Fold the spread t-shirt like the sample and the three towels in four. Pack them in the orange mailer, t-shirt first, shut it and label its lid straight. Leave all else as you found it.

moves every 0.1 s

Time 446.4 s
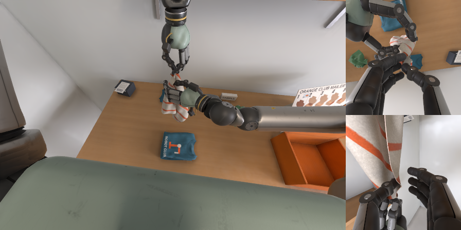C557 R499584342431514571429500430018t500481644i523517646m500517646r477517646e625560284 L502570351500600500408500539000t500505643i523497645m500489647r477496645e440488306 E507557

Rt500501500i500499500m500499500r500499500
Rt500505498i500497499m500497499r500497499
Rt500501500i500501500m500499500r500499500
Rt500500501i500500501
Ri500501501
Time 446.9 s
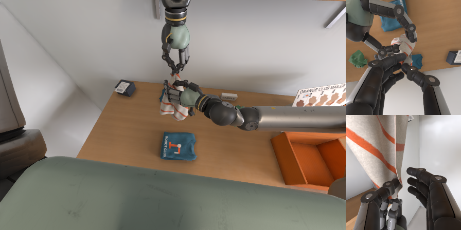C557 R499584342431514571429500430015t500483644i523516647m500516647r477516647e625560284 L502570351500600500408500539000t500505643i523497645m500489647r477496645e440488306 E507557

hold
hold
hold
hold
hold
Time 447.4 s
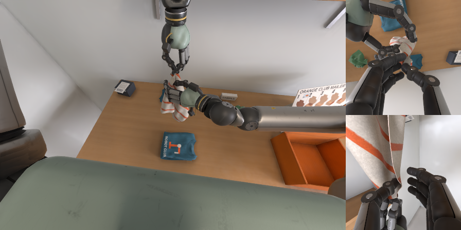C557 R499584342431514571429500430016t500483645i523516647m500516647r477516647e625560284 L502570351500600500408500539000t500505643i523497645m500489647r477496645e440488306 E507557

hold
hold
hold
hold
hold
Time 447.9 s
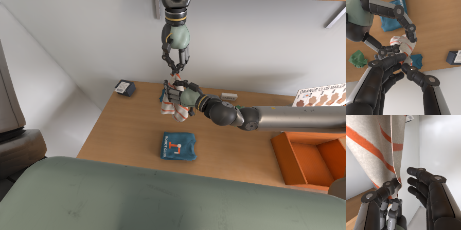C557 R499584342431514571429500430016t500483645i523516647m500516647r477516647e625560284 L502570351500600500408500539000t500505643i523497645m500489647r477496645e440488306 E507557

hold
hold
hold
hold
hold
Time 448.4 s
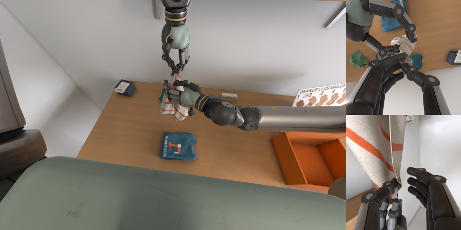C557 R499584342431514571429500430016t500483645i523516647m500516647r477516647e625560284 L502570351500600500408500539000t500505643i523497645m500489647r477496645e440488306 E507557

hold
hold
hold
hold
hold
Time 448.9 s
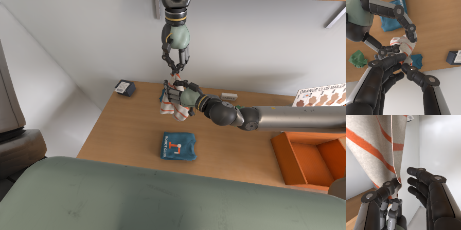C557 R499584342431514571429500430016t500483645i523516647m500516647r477516647e625560284 L502570351500600500408500539000t500505643i523497645m500489647r477496645e440488306 E507557

hold
hold
hold
hold
hold
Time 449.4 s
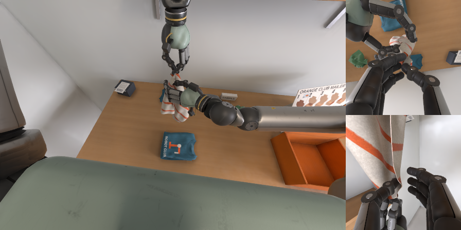C557 R499584342431514571429500430016t500483645i523516647m500516647r477516647e625560284 L502570351500600500408500539000t500505643i523497645m500489647r477496645e440488306 E507557

hold
hold
R499503500
R500506501
R500508501
R500510501e498505501
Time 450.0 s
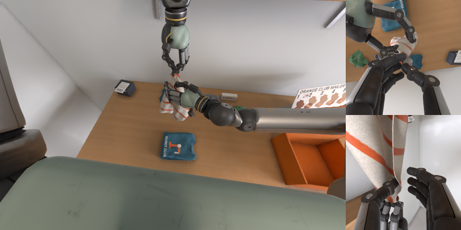C557 R500587342431514571429500430016t500483645i523516647m500516647r477516647e625562284 L503570351500600500408500539000t500505643i523497645m500489647r477496645e440488306 E507557

R499513500e498506501
R499514500e498509500
R499515499e498510500
R499514499
R499514499
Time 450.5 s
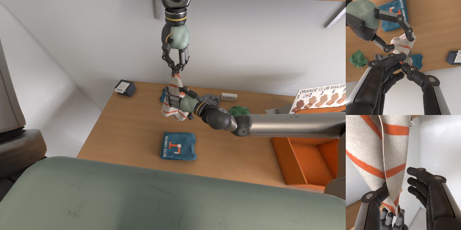C557 R500595343431514571429500430016t500483645i523516647m500516647r477516647e624567284 L502570350500600500408500539000t500505643i523497645m500489647r477496645e440488306 E507557

R500515498
R500515498
R499514499
R499515499
R500515499
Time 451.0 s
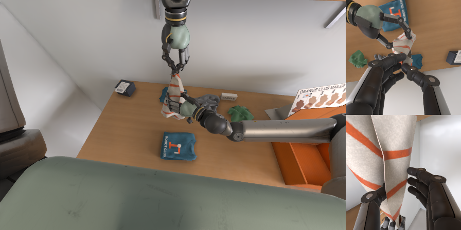C557 R500604343431514571429500430016t500483645i523516647m500516647r477516647e623573283 L502570351500600500408500539000t500505643i523497645m500489647r477496645e440488306 E507557

R500513499e496506501
R499511499e497503502
R499509498
R499507498
hold
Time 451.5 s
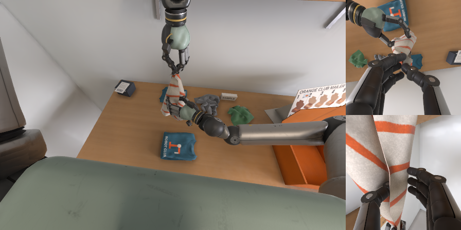C557 R500610343431514570429500430016t500483645i523516647m500516647r477516647e622576283 L503571351500600500408500539000t500505643i523497645m500489647r477496645e440488307 E507557

R499500499
hold
hold
hold
hold
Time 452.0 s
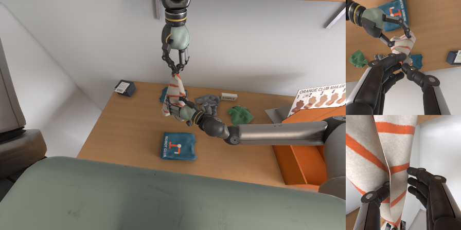C557 R500610343431514571429500430016t500483645i523516647m500516647r477516647e622576283 L502571351500600500408500539000t500505643i523497645m500489647r477496645e440488307 E507557

hold
hold
hold
hold
hold
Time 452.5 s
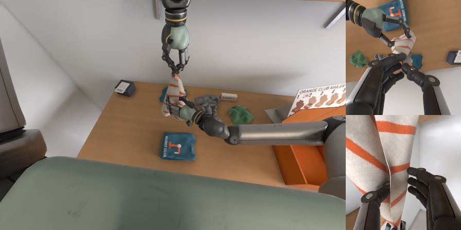C557 R500610343431514571429500430016t500483645i523516647m500516647r477516647e622576283 L503571351500600500408500539000t500505643i523497645m500489647r477496645e440488307 E507557

hold
hold
hold
hold
hold
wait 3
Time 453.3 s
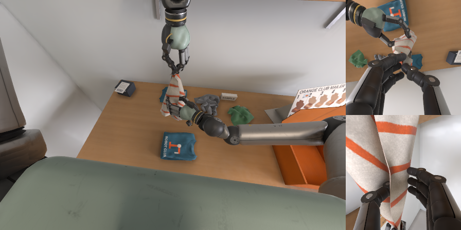C557 R500610343431514571429500430016t500483645i523516647m500516647r477516647e622576283 L502571351500600500408500539000t500505643i523497645m500489647r477496645e440488307 E507557

hold
hold
hold
hold
hold
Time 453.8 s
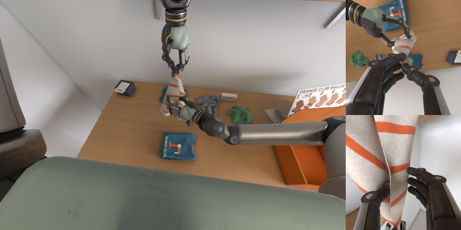C557 R500610343431514571429500430016t500483645i523516647m500516647r477516647e622576283 L503571351500600500408500539000t500505643i523497645m500489647r477496645e440488307 E507557

hold
hold
hold
hold
hold
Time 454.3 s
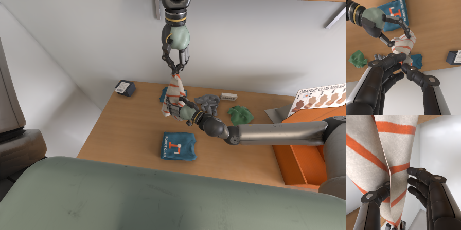C557 R500610343431514571429500430016t500483645i523516647m500516647r477516647e622576283 L503571351500600500408500539000t500505643i523497645m500489647r477496645e440488307 E507557

hold
hold
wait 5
R499503499
R499507499t500499500r500501500
R499510499
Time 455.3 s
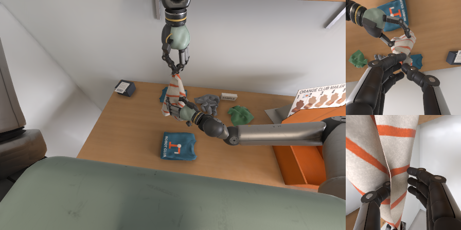C557 R500611343431514571429500430016t500483645i523516647m500516647r477516647e621577283 L503571351500600500408500539000t500505643i523497645m500489647r477496645e440488307 E507557

R499513499i500501500m500501500
R499515499
R499517498t500499500
R499517499
R499518499e494508502
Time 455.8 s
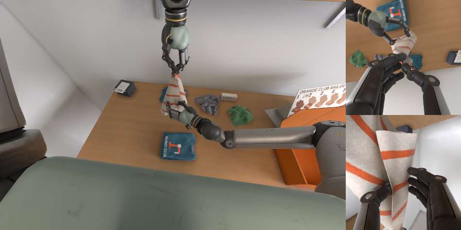C557 R500620343430514570429500430018t500481645i523517647m500517647r477517647e619582282 L502571351500600500408500539000t500505643i523497645m500489647r477496645e440488307 E507557

R499518499
R498517499
R498517499
R499517499
R499516498500500501500
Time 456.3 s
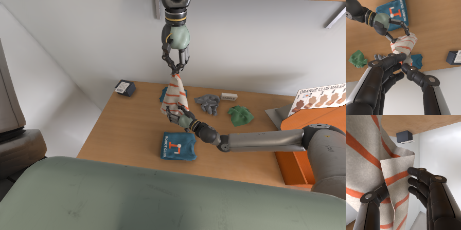C557 R500630343430514570429500430018t500481645i523517647m500517647r477517647e617587282 L503570351500600500408500539000t500505643i523497645m500489647r477496645e440488306 E507557

R499514499
R499511499
R499507499
hold
hold
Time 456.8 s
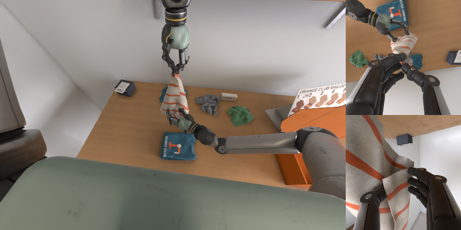C557 R500635343430514570429500430018t500481645i523517647m500517647r477517647e615591281 L503570351500600500408500539000t500505643i523497645m500489647r477496645e440488306 E507557

R500499499
hold
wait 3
R502501498500495500500t500501500e504490503
R505502498500490500500i500499500r500499500
R507501498501488499500m500499500
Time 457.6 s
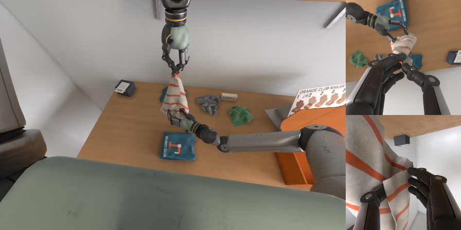C557 R501636343426514565434499425018t500481645i523517647m500517647r477517647e617587282 L503571351500600500408500539000t500505643i523497645m500489647r477496645e440488307 E507557

R507502497500487499500t500502500i500498500m500498500r500498500
R507502498500487500500t500503499i500498499
R507502499500488500500t500507498i500496499m500497499r500497499
R505501500500493500500t500510496i500494498m500495498r500495498
hold
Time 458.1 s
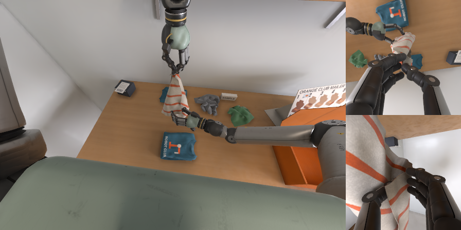C557 R505637342414514549450500413009t500487644i523513646m500514646r477513646e620580282 L502571350500600500408500539000t500505643i523497645m500489647r477496645e440488307 E507557

R499499500500499500500t500507498m500496499r500496499
R500499501
R500499502i500498500m500498500r500498500
R500499502t500502500i500498500m500498500r500498500
R500499501i500498500r500498500
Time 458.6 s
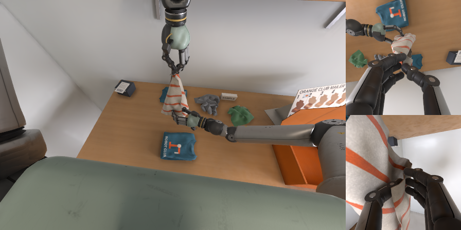C557 R505637343413514548451500413000t500493642i523509645m500511645r477509645e620580282 L502571350500600500408500539000t500505643i523497645m500489647r477496645e440488307 E507557

Rt500503499i500498500m500497500r500498500
R499500497i500498500r500498500
R499500496t500503499m500496499
R499499495i500498500r500498500
R499499496t500503499
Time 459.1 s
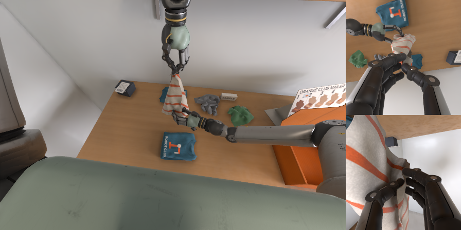C557 R505637342414514548451500413000t500494642i523507645m500510646r477507645e621580282 L502571350500600500408500539000t500505643i523497645m500489647r477496645e440488307 E507557

R499499497m500495499
Rt500503499
Ri500499500r500499500
Rt500504499m500495498
hold
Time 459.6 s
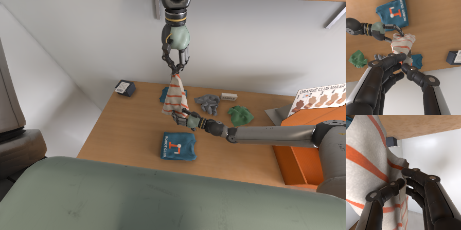C557 R505637342414514548451500413000t500494642i523505645m500510647r477506645e621580282 L502571350500600500408500539000t500505643i523497645m500489647r477496645e440488307 E507557

hold
Ri500499500m500494498r500499500
Rt500504499
hold
hold
Rt500505498i500499500m500493498r500499500
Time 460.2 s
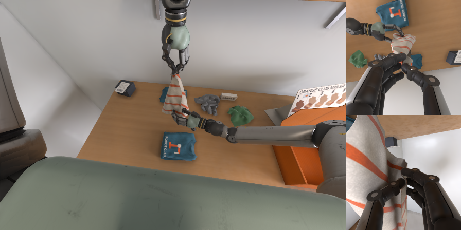C557 R505637342414514548451500413000t500495643i523504645m500511647r477504645e621580282 L502571350500600500408500539000t500505643i523497645m500489647r477496645e440488307 E507557

hold
hold
Ri500499500r500499500
Rm500492497
hold
Rt500505498
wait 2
Rr500499500
Ri500499500
L498499499500499500500
R502498498498498498500 L496501499500496499500
R506497496496496497500 L492502499500494499500
R510496495494494496500m500491497 L488504499500491499500
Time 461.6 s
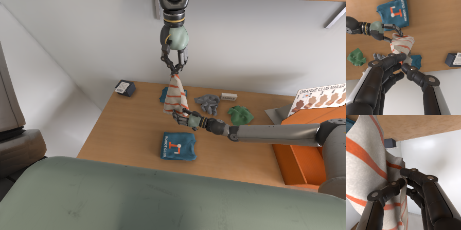C557 R506637341412517545454498411000t500495643i523502645m500511647r477502645e622577282 L501571351501600500406501534000t500505643i523497645m500489647r477496645e438489307 E507557

R513495495492491495500e509473502 L486505499500489499500
R515492495490490494500e508469503 L484507499499487498500
R516491495489489493500t500506497 L483508499499485498500
R517491495489488492500e507473499 L483509499499484498500
R517491495490489492500e505480498 L484509499499485498500
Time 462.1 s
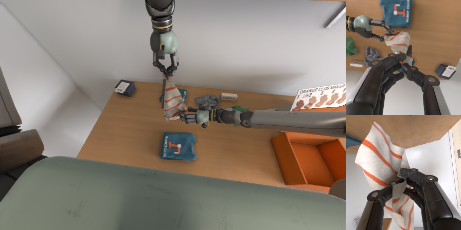C557 R515633338409533524470486406000t500495643i523502645m500511647r477502645e628562281 L493575351504600499400504508000t500505643i523497645m500489647r477496645e427493309 E507557

R517489495491491492500 L486510499499485499500
R517488496493492490500t500506498 L487511498498484499500e487508503
R516487497497494489500 L487511498498484499500
R516487497500495488500 L487512498497484498500
R516486497501496487500i500499500r500499500 L488513498497483498500
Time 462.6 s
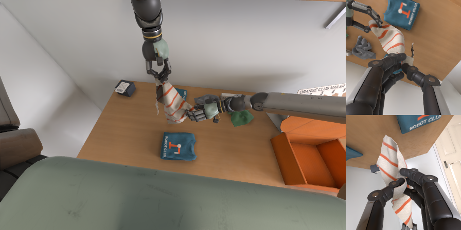C557 R524628336415551509478481404000t500496643i523502645m500511648r477502645e630549279 L486582351507600497403506478000t500505643i523497645m500489647r477496645e419498311 E507557

R516484498500496487500t500506497 L488513498497483499500
R515484499500496487500 L489513498497484499500
R515483500501497487500 L490514498497484498500
R514483500500497487500e498483500 L491515497497484498500
R514482500500496487500 L491515497497483499500
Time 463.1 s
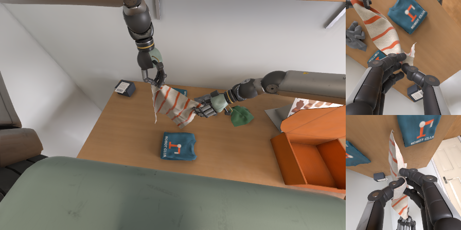C557 R533620336427568505480486403000t500496643i523501645m500511648r477502645e630537278 L482589350511599494413507452000t500505643i523497645m500489647r477496645e411506313 E507557

R512482501499495487500 L492514497496484499500
R511481502497495486500 L493514496495484500500e494510503
R510481503496496485500 L493515496495484500500e497509504
R510480504495495485500 L493515496494485500500
R509480504495495486500 L494514496494486501500
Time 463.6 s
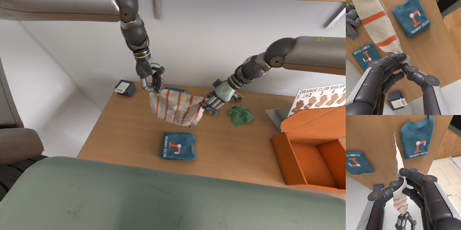C557 R540611337447585497484486402000t500496643i523501645m500511648r477502645e622522283 L478597349514598489432502427000t500505643i523497645m500489647r477496645e406512314 E507557

R507482504496496487500 L495512497495487501500
R505485503497497490500 L497509497496490500500
R503490501498498493500 L498506497498493500500
R502494500499499496500 L499503497i500501500m500507498r500501500
hold
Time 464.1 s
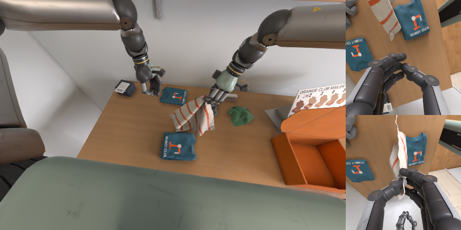C557 R544603339464593488487483402000t500496643i523501645m500511648r477502645e613513287 L476603347516598485447495415000t500503642i523497645m500490647r477497645e405516315 E507557

L500499498500500500500
hold
L500499499
hold
Lt500501501i500497501m500504499r500497501
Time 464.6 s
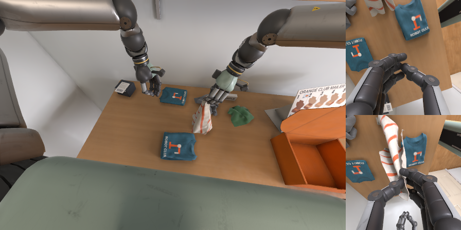C557 R544603339464593488487483402000t500496643i523501645m500511648r477502645e613513287 L476603347516598484447495415000t500503642i523498645m500491647r477497645e405516315 E507557

Lt500502501
hold
hold
hold
Lt500499500
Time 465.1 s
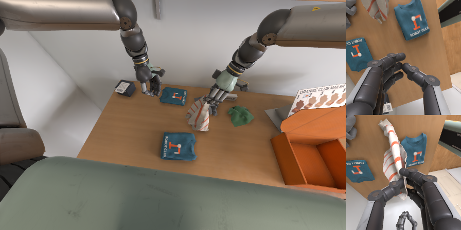C557 R544603339464593488487483402000t500496643i523501645m500511648r477502645e613513287 L476603347516598484447495415000t500506643i523495646m500491647r477495646e405516315 E507557

hold
hold
hold
hold
hold
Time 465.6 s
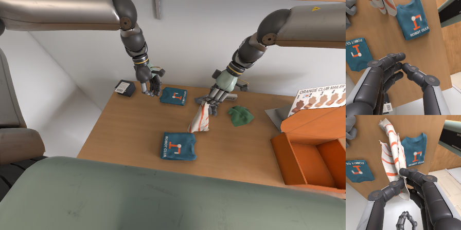C557 R544603339464593488487483402000t500496643i523501645m500511648r477502645e613513287 L476603347516598485447495415000t500506644i523495646m500491647r477495646e405516315 E507557

hold
hold
hold
hold
hold
